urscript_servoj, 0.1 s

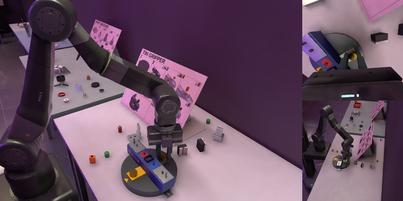R joints 27 32 90 0 58 -88, 445 -272 47, 0 0 -100, 87 -49 0, 24. Torso joints 385. Base. Camera 59 -695 613, 53 68 -51, 79 -61 0
servoj([0.4768, 0.5639, 1.5701, 0.0008, 1.0037, -1.5316])
rq_move(198)
set_torso([0.385])
set_base([0.000, 0.000, 0.0000])

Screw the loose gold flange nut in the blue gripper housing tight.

servoj([0.4773, 0.5647, 1.5703, 0.0047, 1.0029, -1.0488])
rq_move(254)
set_base([0.000, 0.000, 0.0003])
